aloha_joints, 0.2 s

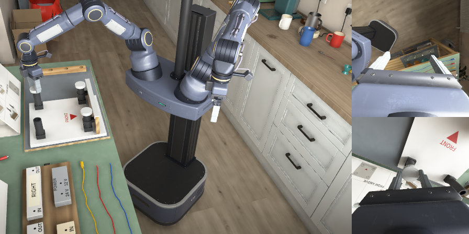R joints -9 50 -52 72 22 62 149, 547 -395 984, 1 0 -100, 8 100 0, 46. L joints 20 0 0 89 -19 84 101, 355 416 1196, 0 0 -100, 87 50 0, 110. Torso joints 583. Base. Camera 1200 806 1879, -65 -42 -63, -60 79 9
[0.349, -0.004, 0.006, 1.560, -0.326, 1.467, 1.764, 1.00, -0.164, 0.881, -0.908, 1.255, 0.390, 1.088, 2.600, 0.42, 0.583, 0.000, 0.000, 0.000]

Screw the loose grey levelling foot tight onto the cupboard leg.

[0.349, -0.004, 0.006, 1.560, -0.326, 1.468, 1.764, 1.00, -0.164, 0.881, -0.906, 1.256, 0.389, 1.086, 2.597, 0.55, 0.583, 0.000, 0.000, 0.000]
